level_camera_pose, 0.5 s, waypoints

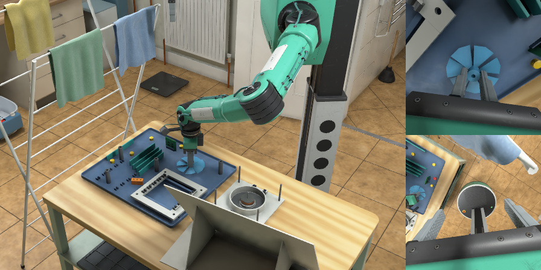R -110 721 1817, 0 100 0, -6 0 100, 110. L -38 1130 1439, 0 100 0, 0 0 100, 23. Base. Camera 2018, 0 58 82, 100 -1 0
R472680704500600500494500600110 L491783610500600500500500600023 B500500500

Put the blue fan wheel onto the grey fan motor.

L491777610500600500500500600014
